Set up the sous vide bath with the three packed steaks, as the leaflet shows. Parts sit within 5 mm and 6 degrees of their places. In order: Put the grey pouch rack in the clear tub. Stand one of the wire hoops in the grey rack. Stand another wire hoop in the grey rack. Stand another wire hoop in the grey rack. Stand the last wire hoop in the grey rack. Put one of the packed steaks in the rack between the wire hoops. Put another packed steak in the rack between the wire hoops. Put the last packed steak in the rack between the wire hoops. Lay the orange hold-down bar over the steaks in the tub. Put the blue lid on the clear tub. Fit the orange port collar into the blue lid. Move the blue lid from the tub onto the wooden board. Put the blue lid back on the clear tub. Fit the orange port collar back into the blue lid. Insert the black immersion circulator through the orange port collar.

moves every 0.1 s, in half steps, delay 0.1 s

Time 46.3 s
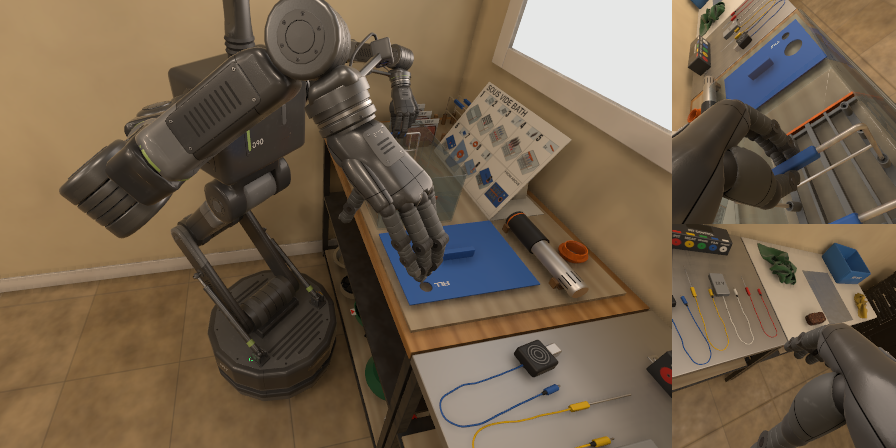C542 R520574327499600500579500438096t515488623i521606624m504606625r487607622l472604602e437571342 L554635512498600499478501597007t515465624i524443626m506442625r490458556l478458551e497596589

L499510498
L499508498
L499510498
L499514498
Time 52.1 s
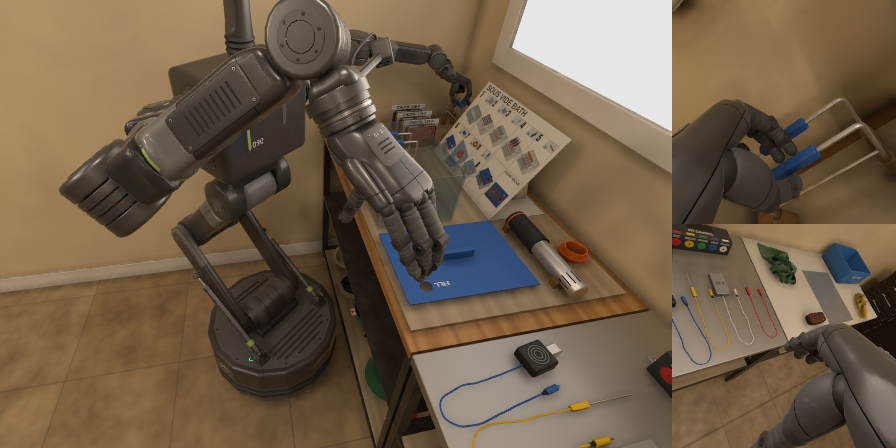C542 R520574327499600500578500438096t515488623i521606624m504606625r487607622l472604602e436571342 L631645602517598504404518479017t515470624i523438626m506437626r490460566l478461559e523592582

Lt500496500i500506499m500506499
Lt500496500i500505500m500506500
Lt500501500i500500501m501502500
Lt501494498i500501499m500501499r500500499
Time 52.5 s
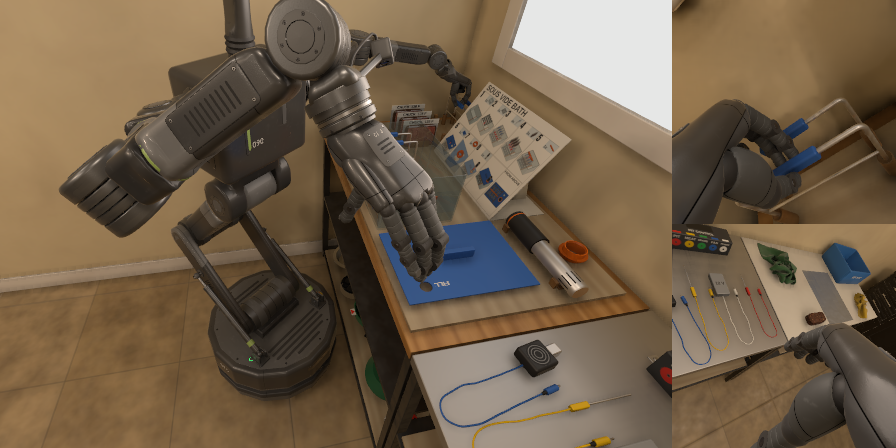C542 R520574327499600500578500438096t515488623i521606624m504606625r487607622l472604602e436571342 L631645602517598504404518479009t515467625i524443626m506443626r490460566l478461559e523592582

Lt501488496i499503498m500503497r500500497l500500498
Lt502484495i499506497m499505497l501500497
Lt501487496r500500497
Lt501487496i499507498m500507497r500500497l501499497
Lr500500497
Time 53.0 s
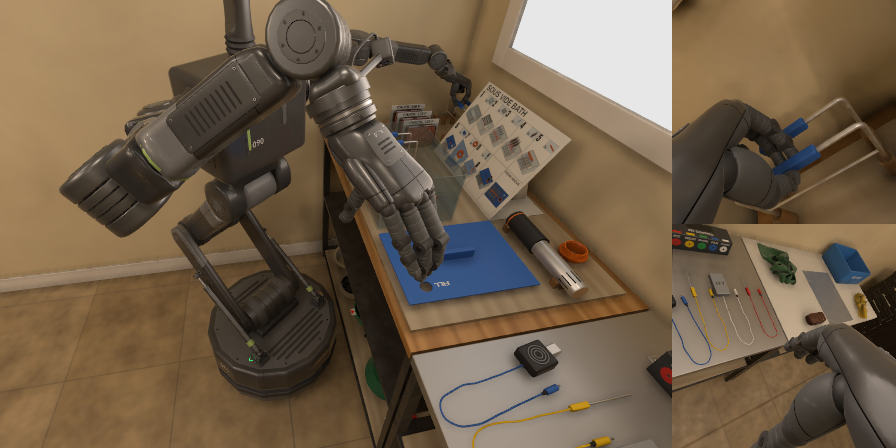C542 R520574327499600500579500438096t515488623i521606624m504606625r487607622l472604602e436571342 L631645602517598504404518479008t515465624i524442625m506442625r490460563l479461557e523592582

L499484498r500500497l500500498
L499468498r500500497l500500498
L497450499
L497436499r500499498l500499498
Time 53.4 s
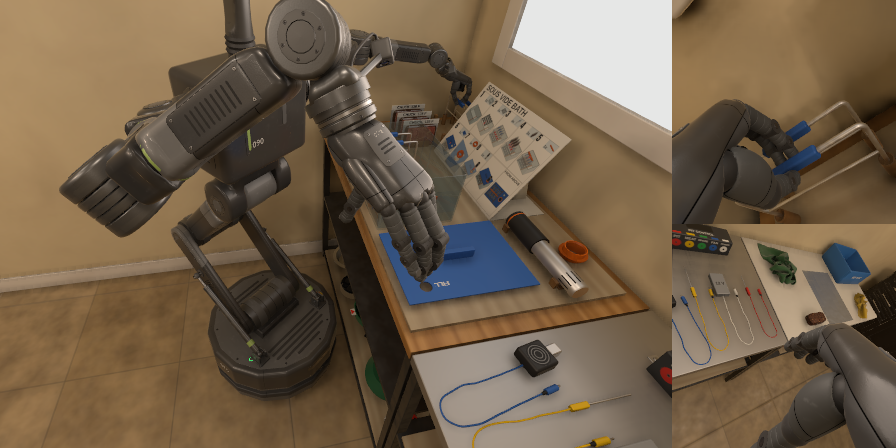C542 R520574327499600500579500438096t515488623i521606624m504606625r487607622l472604602e436571342 L631643602517598504404518479007t515465624i524443625m507443625r491460560l479460554e523592582

L491430493500504500500
L479428481500508500500
L463426468500516500500i499506498m499507497r499499499l500499499
L448422454500522500500
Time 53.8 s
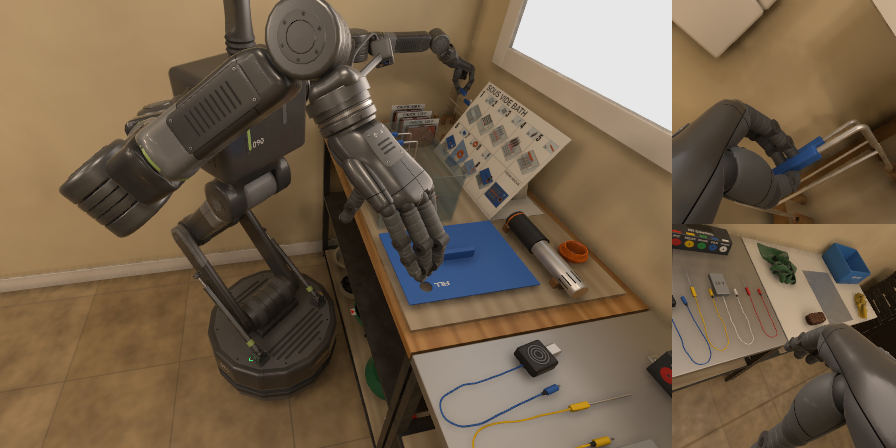C542 R520574327499600500578500438096t515488623i521606624m504606625r487607622l472604602e436571342 L629630600517598504403518482007t515465624i524443625m507443625r491459558l479459552e520590583

L438420446500528500500
L434422436500532500500t502486496r500499499l500500499e456508514
L433426433498534501500e463508511
L434430430498536501500
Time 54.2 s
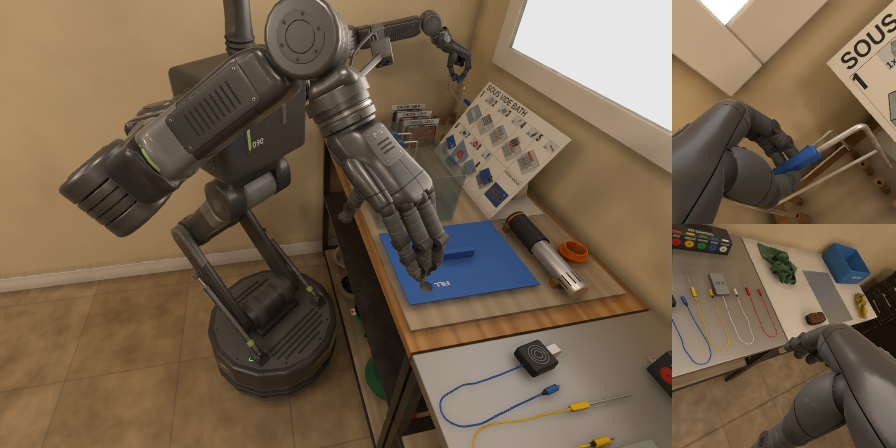C542 R520574327499600500578500438096t515488623i521606624m504606625r487607622l472604602e436571342 L618615590518598501402518499007t515465624i524443625m506443625r490459557l478458551e510590586

L435434427500536500500
L435440423501538502500
L436444418499538503500
L434448415498540501500
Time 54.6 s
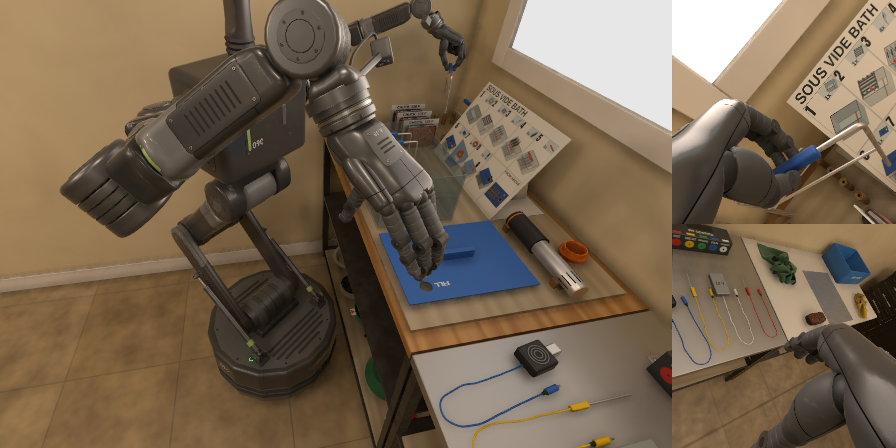C542 R520574328499600500579500438096t515488623i521606624m504606625r487607622l472604602e437571342 L605602576518598497404518523007t515465624i524443625m506443625r490458556l478458551e504590588

L434452410498542501500
L436458410498542501500
L437464407498542501500e508510499
L438472404498540501500e508514499
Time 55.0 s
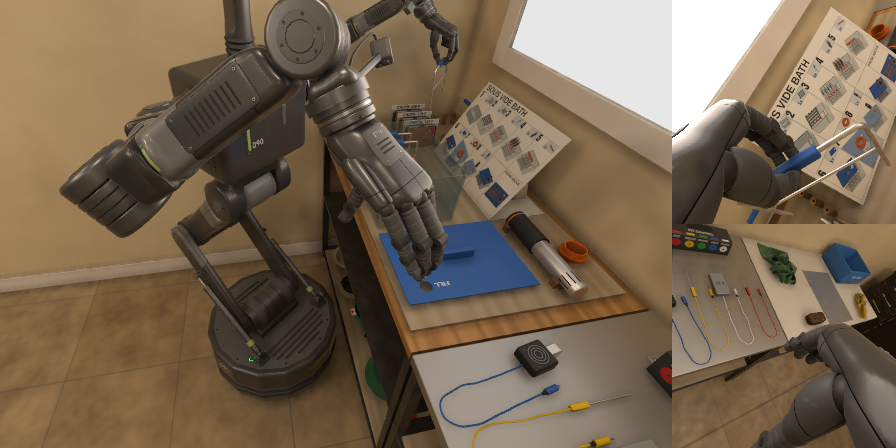C542 R520574327499600500579500438096t515488623i521606624m504606625r487607622l472604602e437571342 L592593559516598492414518548007t515465624i524443625m506443625r490458556l478458551e501591588

L440478402498540501500
L439484400499540503500
L440490397499540503500
L441496395498540501500
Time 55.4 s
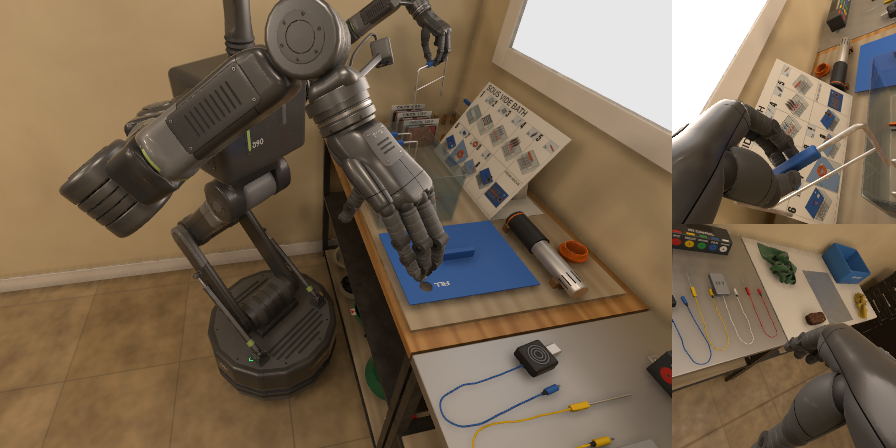C542 R520574327499600500578500438096t515488623i521606624m504606625r487607622l472604602e437571342 L580589541513598489430517570007t515465624i524443625m506443625r490458556l478458551e503593588

L443506394498540501500
L446516397498538501500
L449526398498536501500e526506494
L451538403498532501500e525506492
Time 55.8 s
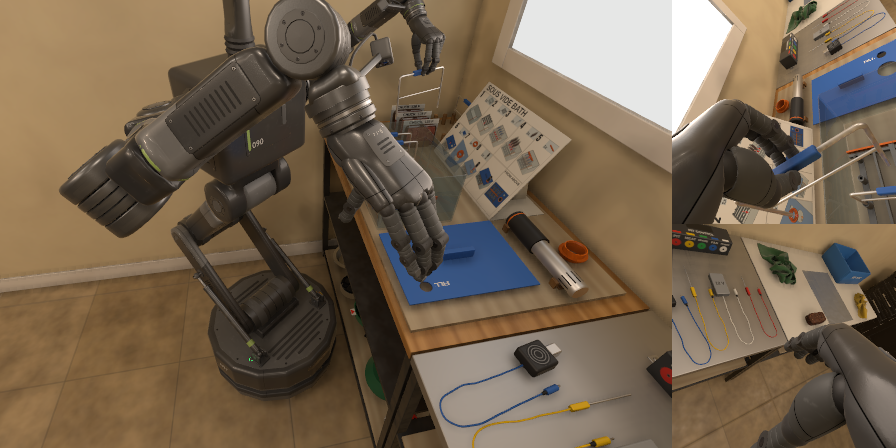C542 R520574327499600500578500438096t515488623i521606624m504606625r487607622l472604602e437571342 L568590520510598485452517586007t515465624i524443625m506443625r490458556l478458551e507593587

L455554408499532503500e516508498
L463572422498530501500e507504497
L474588444498526501500e494504500
L485604469500516500500e474508506
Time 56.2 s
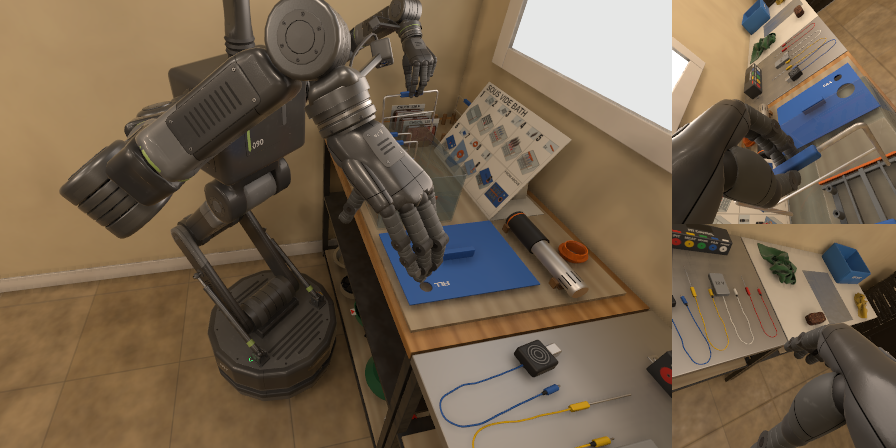C542 R520574327499600500579500438096t515488623i521606624m504606625r487607622l472604602e437571342 L559601502506599484471517594007t515465624i524443625m506443625r490458556l478458551e510594586

L494608490500508500500
L497606497
L500588500
L500566500
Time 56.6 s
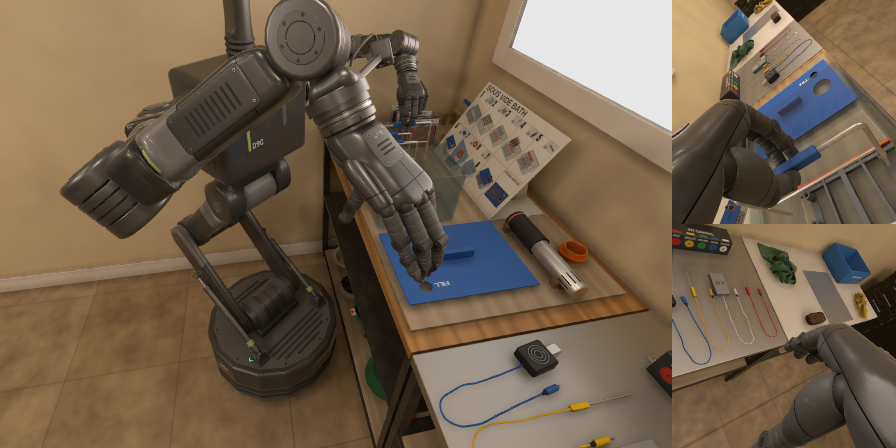C542 R520574327499600500579500438096t515488623i521606624m504606625r487607622l472604602e437571342 L557622498504598483479517596007t515465624i524443625m506443625r490458556l478458551e505595588

L500536500
L499514498
hold
L499498498
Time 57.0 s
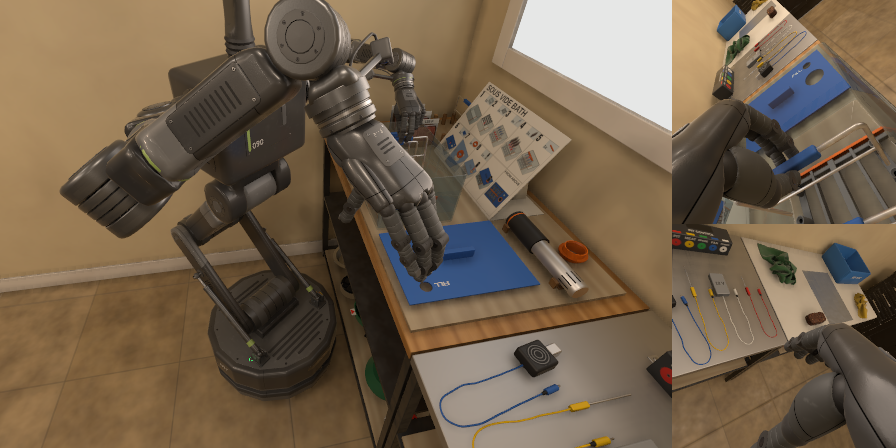C542 R520574327499600500579500438096t515488623i521606624m504606625r487607622l472604602e437571342 L557631498504598483479518596007t515465624i524443625m506443625r490458556l478458551e502595588

hold
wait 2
L499502498503500501500
L501506497506500504500
L501508497509502505500
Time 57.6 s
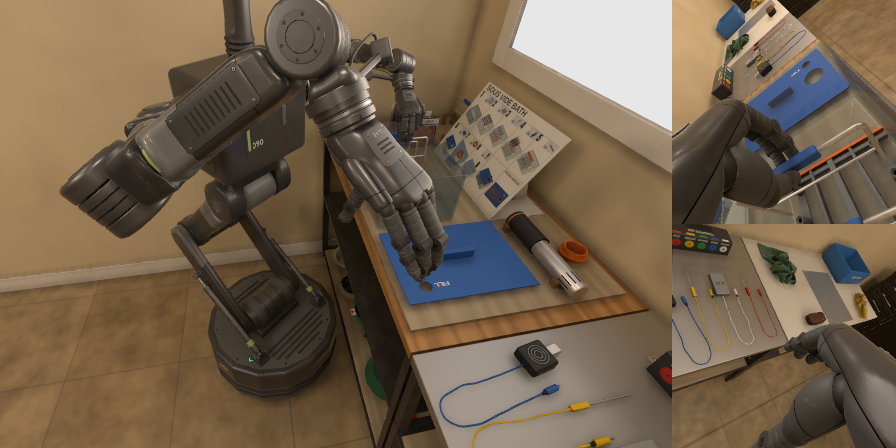C542 R520574327499600500579500438096t515488623i521606624m504606625r487607622l472604602e437571342 L557632498504599484479516596007t515465624i524443625m506443625r490458556l478458551e503594588

L501510497509502505500
L501512497
L500514500
L498514501
